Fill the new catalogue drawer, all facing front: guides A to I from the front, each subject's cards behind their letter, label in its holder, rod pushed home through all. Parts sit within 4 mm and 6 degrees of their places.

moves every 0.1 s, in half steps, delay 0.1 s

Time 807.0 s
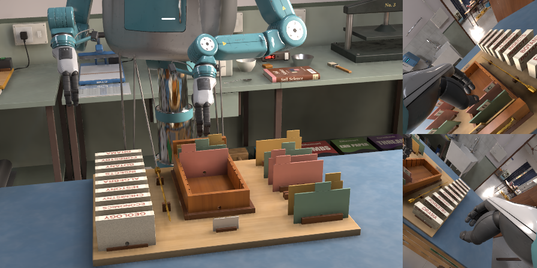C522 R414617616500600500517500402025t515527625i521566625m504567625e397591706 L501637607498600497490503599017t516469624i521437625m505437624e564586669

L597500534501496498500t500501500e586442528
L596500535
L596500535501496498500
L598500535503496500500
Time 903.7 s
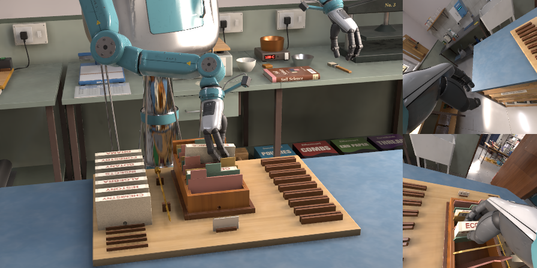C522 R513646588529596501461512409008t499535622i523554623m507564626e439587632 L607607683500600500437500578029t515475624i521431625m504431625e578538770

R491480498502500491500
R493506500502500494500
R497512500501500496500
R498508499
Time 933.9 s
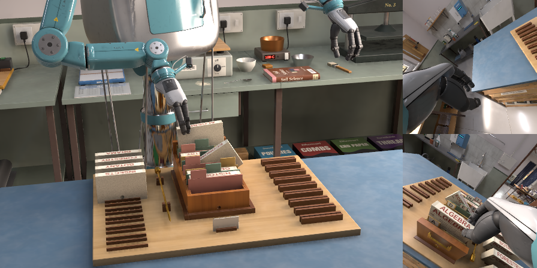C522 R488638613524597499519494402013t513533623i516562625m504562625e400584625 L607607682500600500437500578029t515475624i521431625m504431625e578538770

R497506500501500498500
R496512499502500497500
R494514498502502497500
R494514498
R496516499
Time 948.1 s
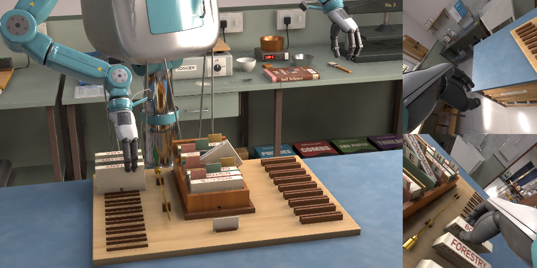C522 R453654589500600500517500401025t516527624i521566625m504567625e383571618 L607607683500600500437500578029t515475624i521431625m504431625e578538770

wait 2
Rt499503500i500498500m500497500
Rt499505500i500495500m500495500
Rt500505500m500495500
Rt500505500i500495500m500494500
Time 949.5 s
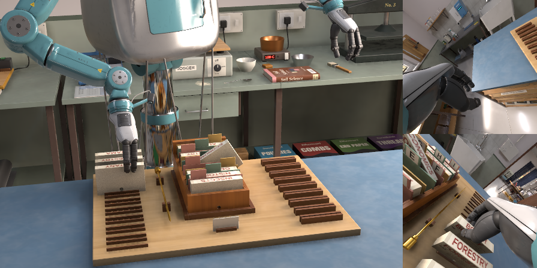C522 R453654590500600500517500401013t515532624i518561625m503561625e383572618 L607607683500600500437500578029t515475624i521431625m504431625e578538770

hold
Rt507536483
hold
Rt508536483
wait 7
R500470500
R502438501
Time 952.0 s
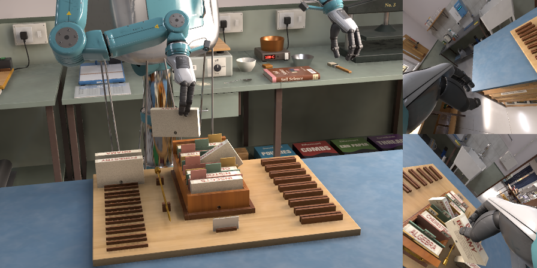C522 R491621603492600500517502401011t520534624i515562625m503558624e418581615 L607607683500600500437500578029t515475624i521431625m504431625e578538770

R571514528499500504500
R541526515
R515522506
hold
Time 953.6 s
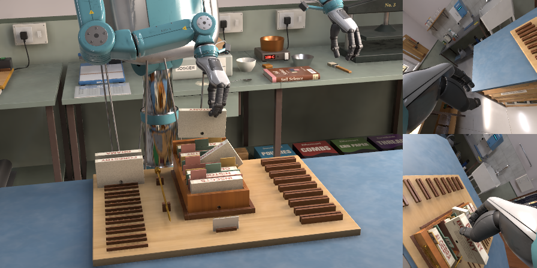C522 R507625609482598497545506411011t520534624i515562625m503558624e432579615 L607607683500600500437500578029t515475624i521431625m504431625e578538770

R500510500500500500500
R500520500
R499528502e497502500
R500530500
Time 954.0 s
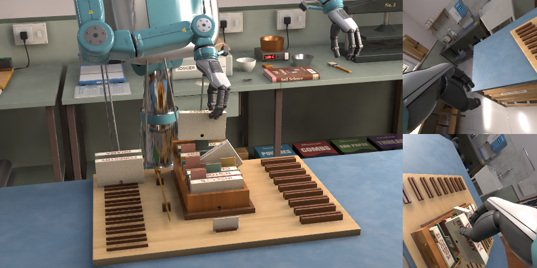C522 R506627609481598496548506412011t520534624i515562625m503558624e432580616 L607607683500600500437500578029t515475624i521431625m504431625e578538770

R498530499
R500532500
R500530500
R500526500
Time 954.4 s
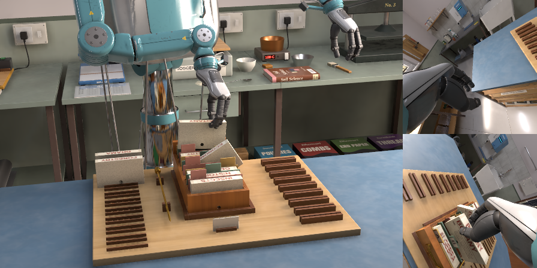C522 R506634609481598496548506412011t520534624i515562625m503558624e432581616 L607607683500600500437500578029t515475624i521431625m504431625e578538770

R500518500
R502510501
hold
hold
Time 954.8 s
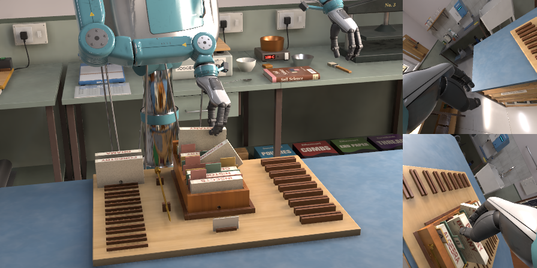C522 R506638609481598496548506412011t520534624i515562625m503558624e432581618 L607607683500600500437500578029t515475624i521431625m504431625e578538770

hold
R500506500
R502512501
R503514502
R506514502
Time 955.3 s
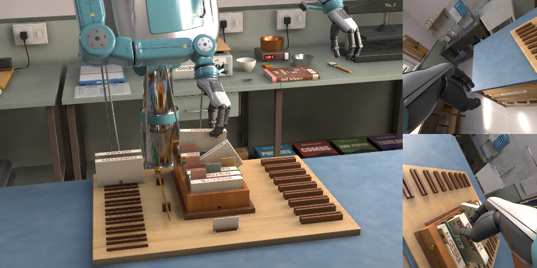C522 R507639609481598497548506412011t520534624i515562625m503558624e432582618 L607607683500600500437500578029t515475624i521431625m504431625e578538770

R504514501
R500516500
R496518499501500496500
R493516500502500491500
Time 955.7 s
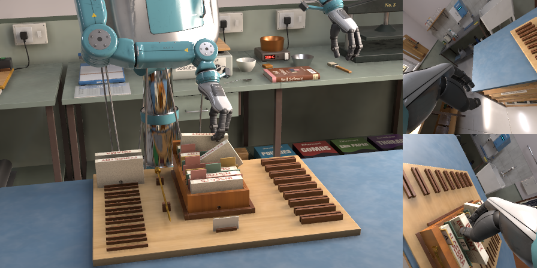C522 R507643609481598497548506412011t520534624i515562625m503558624e433582619 L607607683500600500437500578029t515475624i521431625m504431625e578538770

R491518498500500490500
R493518500500500493500
R496514499
R498506499
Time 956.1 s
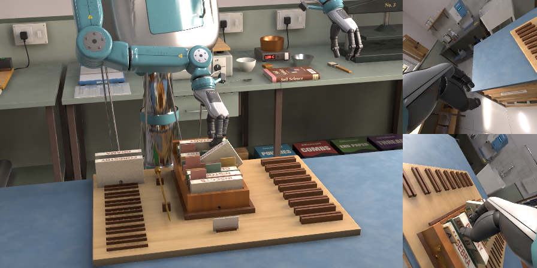C522 R506647609487599497548504412011t520534624i515562625m503558624e429583620 L607607683500600500437500578029t515475624i521431625m504431625e578538770

hold
hold
Rt500519493i502487496m501495498
Rt500499500i500499500m500499500
R500494503i500501500m500501500
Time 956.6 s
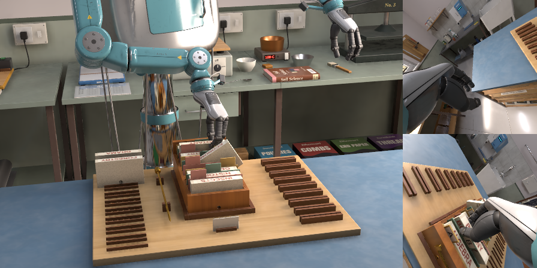C522 R506647609487599497548504412012t520534624i515562625m503559624e429584620 L607607683500600500437500578029t515475624i521431625m504431625e578538770

R500486503t499499500i500502500m500502500
R500466500t499500500i500502500m500503500
R492450497t500498500i499502500m500503500e488488479
R460456490500506497500t498495500i502504500m500505500e461488476
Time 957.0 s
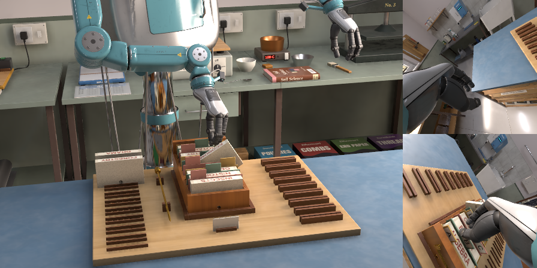C522 R506644610487599497548504412016t520531624i515564625m503561624e428583620 L607607683500600500437500578029t515475624i521431625m504431625e578538770

R426474486501512496500t497496500i504502500m501505501e428490480
R405492485502514494500t496497500
R400500484501514496500t497499500i503500500
R399506485501514496500i502500500
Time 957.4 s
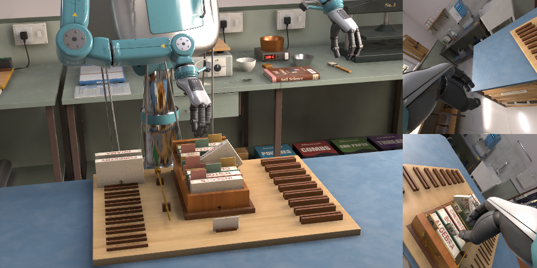C522 R493638607491600498542502409024t517527625i519567625m503566625e415581615 L607607682500600500437500578029t515475624i521431625m504431625e578538770

R400508484499516494500t499500500
R399508485499516494500i501500500e409464495
R397506484501516496500
R397508484501514496500
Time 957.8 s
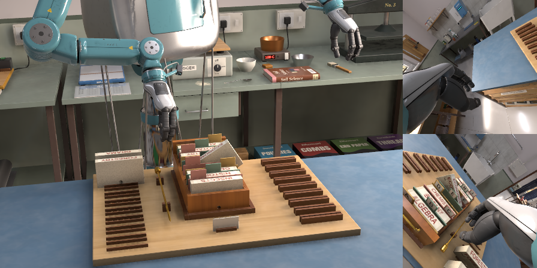C522 R472639604495600499532501405025t515527625i521567625m504566625e395575615 L607607683500600500437500578029t515475624i521431625m504431625e578538770

R400510484500514493500
R402514485500514493500
R411522487501514496500
R443544490501510498500
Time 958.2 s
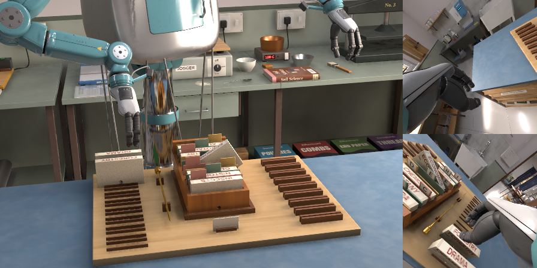C522 R450641600499600500522500402025t515527625i521567625m504566625e378564615 L607607683500600500437500578029t515475624i521431625m504431625e578538770

R476562495
R496558499e515524511
R499542502e515520506
R500522500
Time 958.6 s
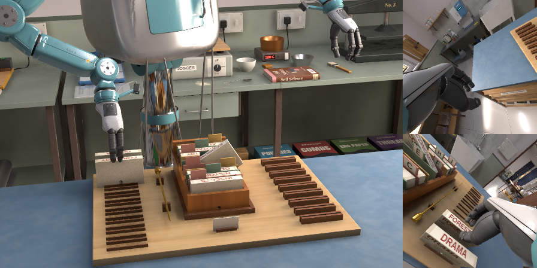C522 R443652599500600501518501402025t515527625i521567625m504566625e376565618 L607607683500600500437500578029t515475624i521431625m504431625e578538770

R500508500
hold
hold
Rt500506500i500496500m500495500
hold
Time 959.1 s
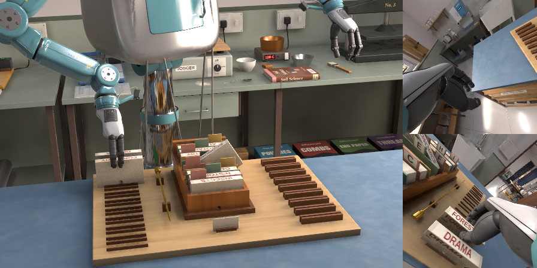C522 R443655599500600500518500402025t515527625i521567625m504566625e377566618 L607607683500600500437500578029t515475624i521431625m504431625e578538770

Ri500496500m500495500
Rt500500499i500495500m500499500
Ri500497500
Rt501515496i500492498m501494498
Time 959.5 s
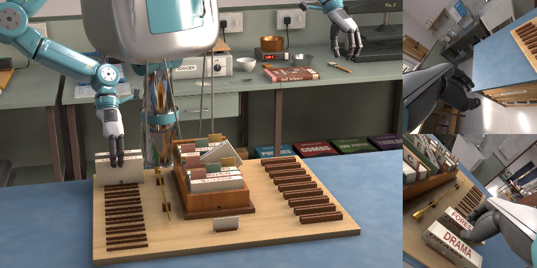C522 R443654599500600500518500402018t515530625i521562626m504563626e377566618 L607607683500600500437500578029t515475624i521431625m504431625e578538770

Rt503530489i499485494m501490496
Rt505539482i499478490m501487494
Ri499477489m500486493
hold
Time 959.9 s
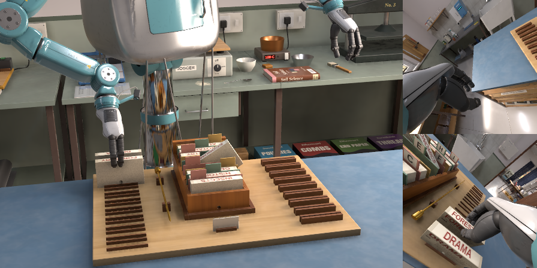C522 R442654599500600500518500402014t515533624i521562625m504562626e377566618 L607607683500600500437500578029t515475624i521431625m504431625e578538770

hold
hold
Rt505537482i492479490m501487494
hold
Rt504537482
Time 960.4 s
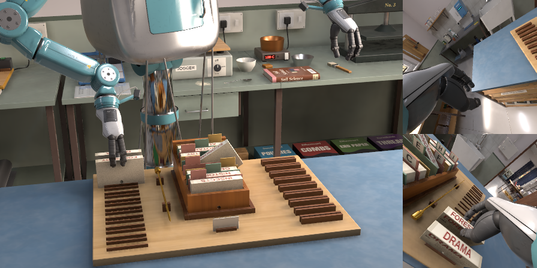C522 R442654599500600500517500401013t516532624i527560625m503561625e377566618 L607607683500600500437500578029t515475624i521431625m504431625e578538770

hold
hold
hold
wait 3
R500472500
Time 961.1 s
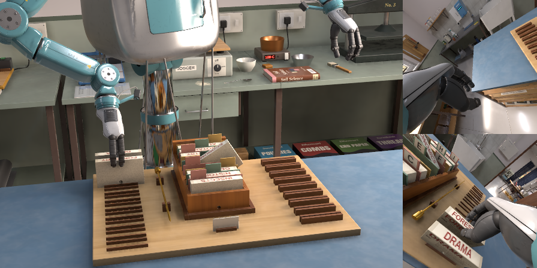C522 R443654599500600500518500402013t515533624i522561625m503561625e377566618 L607607683500600500437500578029t515475624i521431625m504431625e578538770

R500442500
R506416502
R513404502
R529400501
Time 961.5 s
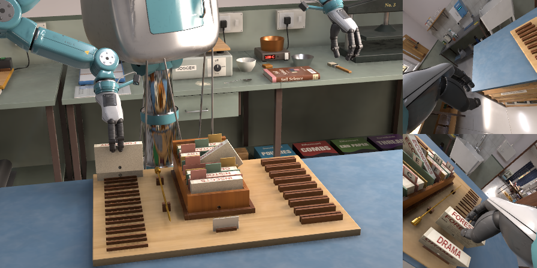C522 R443644599500600500517500402013t515533624i522561625m503561625e374561616 L607607682500600500437500578029t515475624i521431625m504431625e578538770

R546408502e516490475
R566430491501500498500
R583452479
R594474470502500497500
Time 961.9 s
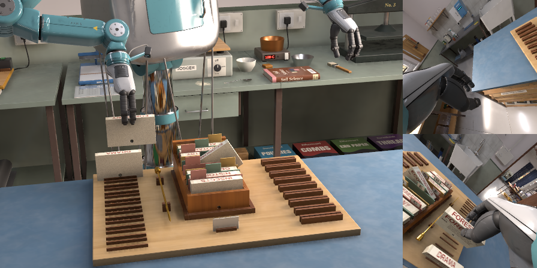C522 R454624598501600501518500402013t515533624i522561625m503561625e377559611 L607607683500600500437500578029t515475624i521431625m504431625e578538770

R599488463501500496500
R598494461501500496500
R598494461501500496500
R597494462502500494500e588520485
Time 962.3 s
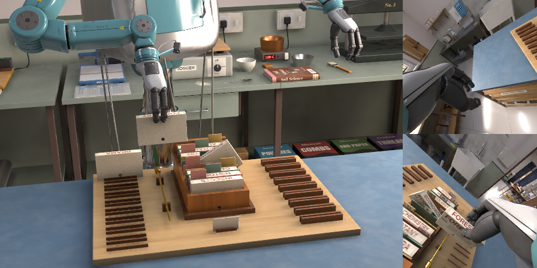C522 R475621591503600502517501402013t515533624i522561625m503561625e393569609 L607607683500600500437500578029t515475624i521431625m504431625e578538770

R597494462
R594496463501500496500
R589500466501500496500
R562514476501500496500
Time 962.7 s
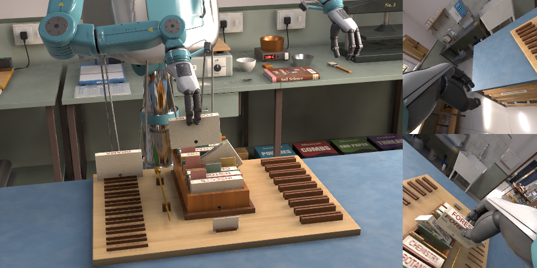C522 R496621583506600504517503402013t515533624i522561625m503561625e412573606 L607607682500600500437500578029t515475624i521431625m504431625e578538770

R534524488
R511520495
R501508498
hold
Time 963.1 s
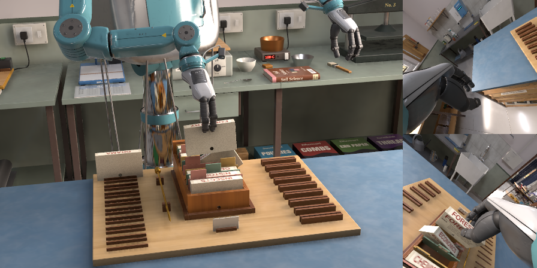C522 R503624580507600504518503402013t515533624i522561625m503561625e421574607 L607607682500600500437500578029t515475624i521431625m504431625e578538770

hold
hold
R500498500498498499500
R498498499497496498500
hold
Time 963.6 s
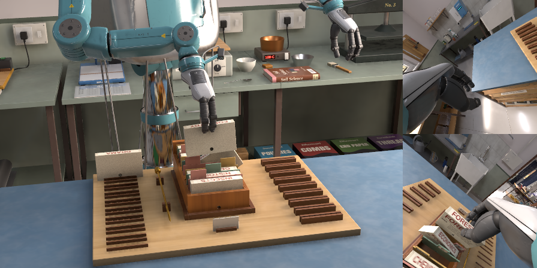C522 R502624580508600503518502402013t515533624i522561625m503561625e420574607 L607607683500600500437500578029t515475624i521431625m504431625e578538770

R499502502
R500510500498500499500
R500520500
R500526500
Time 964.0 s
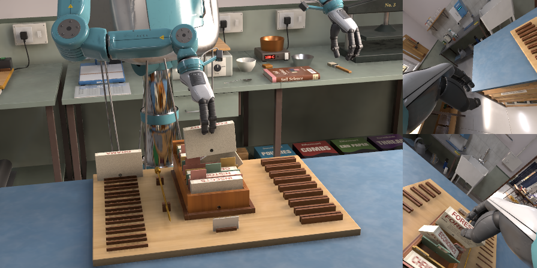C522 R502626580509600502519500402013t515533624i522561625m503561625e419574607 L607607683500600500437500578029t515475624i521431625m504431625e578538770

R500528500
R500530500e503502502
R500532500
R500530500
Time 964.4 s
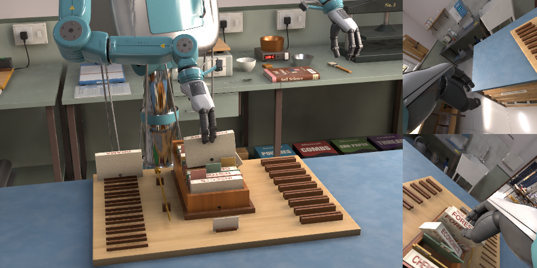C522 R502632580509600502519500402013t515533624i522561625m503561625e420576609 L607607683500600500437500578029t515475624i521431625m504431625e578538770

R499528502
R500518503
R500508500
hold
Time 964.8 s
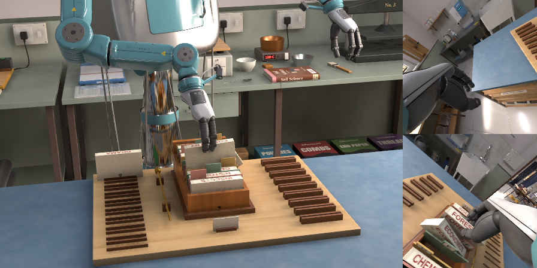C522 R502637580509600502519500402013t515533624i522561625m503561625e421577610 L607607683500600500437500578029t515475624i521431625m504431625e578538770

hold
hold
R500506500
R498512499
R496514499
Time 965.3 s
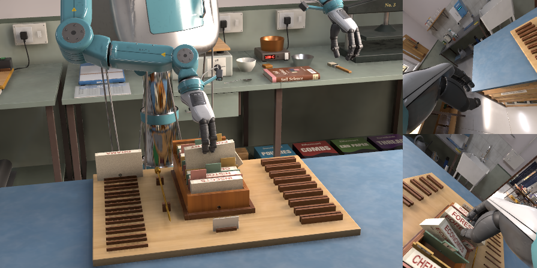C522 R502639580509600502519500402013t515533624i522561625m503561625e421577610 L607607683500600500437500578029t515475624i521431625m504431625e578538770

R494512498
R496516499
R497518500500500503500
R503518502501500506500
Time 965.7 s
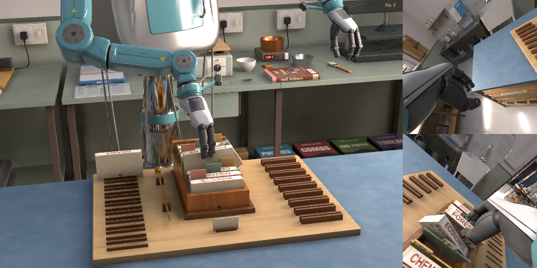C522 R501641580509600502519500402013t515533624i522561625m503561625e421578611 L607607683500600500437500578029t515475624i521431625m504431625e578538770

R509518502498500509500
R510520503498500509500
R506528505498500509500
R506532505t510535483
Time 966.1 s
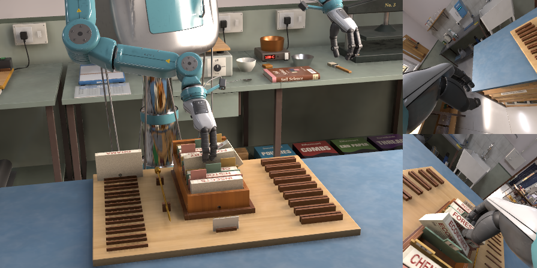C522 R502643580504600501519500402013t513533624i522561625m503562625e425578612 L607607683500600500437501578029t515475624i521431625m504431625e578538770

R504532505t512535483
Rt510535483
hold
hold
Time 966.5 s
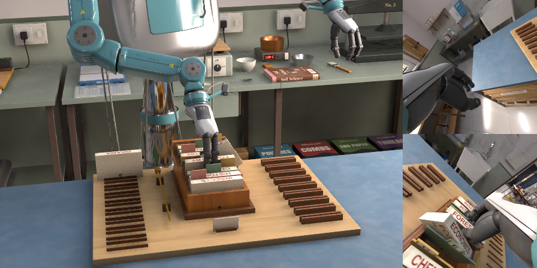C522 R503647579501600501519500402013t515534624i522562625m504562625e427579613 L607607682500600500437500578029t515475624i521431625m504431625e578538770

hold
R500502503t507527489i498482493m501490496
R499500502t503509497i499494498m500496499
R500494503t500499500i500501500m500501500
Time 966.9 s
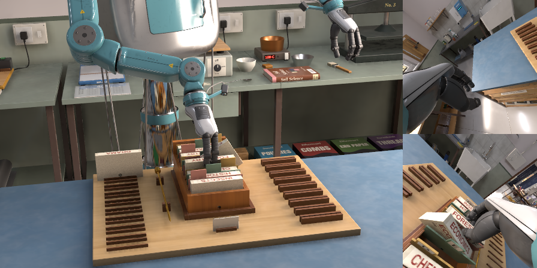C522 R503647579501600501519500402013t516534624i522562625m504562625e427579613 L607607682500600500437500578029t515475624i521431625m504431625e578538770

R499486504t500499500i500501500m500501500
R496462505t500498500i500501500m500502499
R485442507t501498500i500501500m500502499e473486480
R451454519t500494500i500504500m500504500e443488483
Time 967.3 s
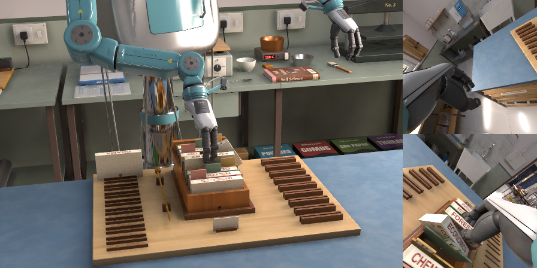C522 R502642580502600501519501402018t515532624i522565626m504565625e425578612 L607607682500600500437500578029t515475624i521431625m504431625e578538770

R416482533t500495500i499502500m500502500e415492494
R396500540e400494504
R392504542499502502500e400488508
R394508543e405482512
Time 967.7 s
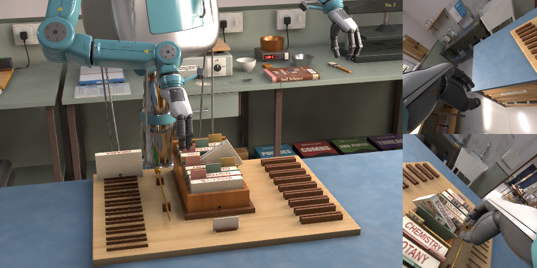C522 R484638587502600500519500402025t515527624i521567626m504567625e409576611 L607607683500600500437500578029t515475624i521431625m504431625e578538770

R395508545e408474514
R395508545e411466514
R395506545e416460513
R396506543e422454512
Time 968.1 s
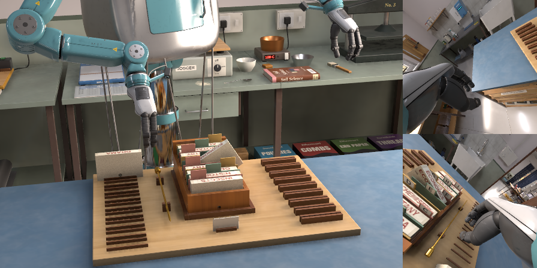C522 R462639596501600500518499402025t515527624i521567626m504567625e389571613 L607607683500600500437500578029t515475624i521431625m504431625e578538770

R396508543502502501500e427448511
R396508543
R400514541
R429540530
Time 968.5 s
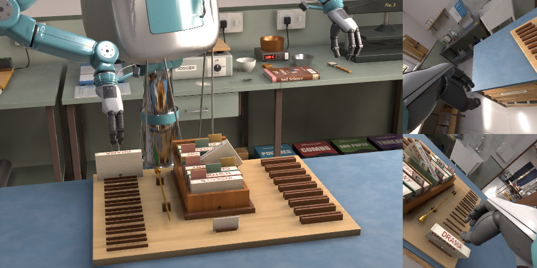C522 R440640606501600500518500402025t515527624i521567626m504567625e373560616 L607607683500600500437500578029t515475624i521431625m504431625e578538770

R461566516
R485566507
R496550502499500502500
R500526500
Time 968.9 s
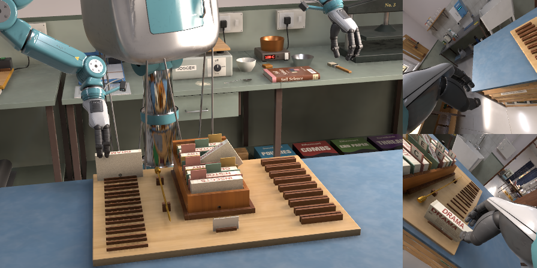C522 R432651609501600500518500402025t515527624i521567626m504567625e370560620 L607607683500600500437500578029t515475624i521431625m504431625e578538770

R500508500
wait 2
R501500498t500504500i500494500m500495500
hold
Rt500504500i500494500m500495500
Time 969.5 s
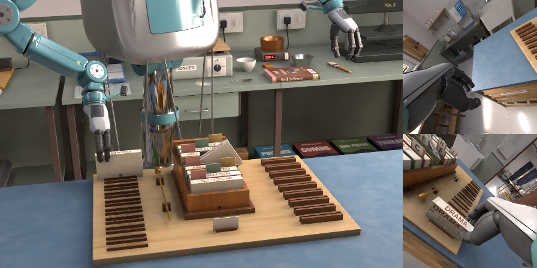C522 R432654609500600500518500402024t515527624i521566626m504566625e371562621 L607607683500600500437500578029t515475624i521431625m504431625e578538770

Rt500504501i500496500m500495500
Rt500499500i500499499m500497500
Rt501513496i499490496m501496498
Rt503528489i499482493m501492496
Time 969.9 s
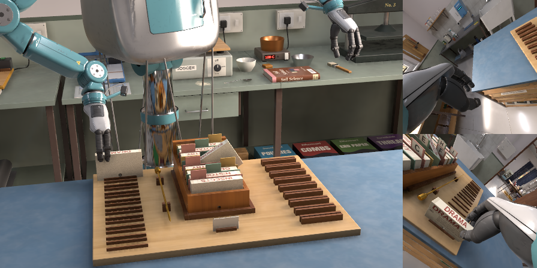C522 R432654609500600500518500402017t515529625i521561626m504561626e371562621 L607607683500600500437500578029t515475624i521431625m504431625e578538770

Rt505538482i498476489m501489494
Rt504536483
Rt504536483i497475489m500487494
hold
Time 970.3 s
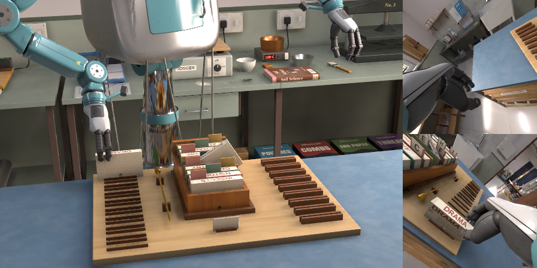C522 R432654608500600500518500402013t516531624i525559625m505561625e371562621 L607607683500600500437500578029t515475624i521431625m504431625e578538770

hold
hold
Rt508535483
hold
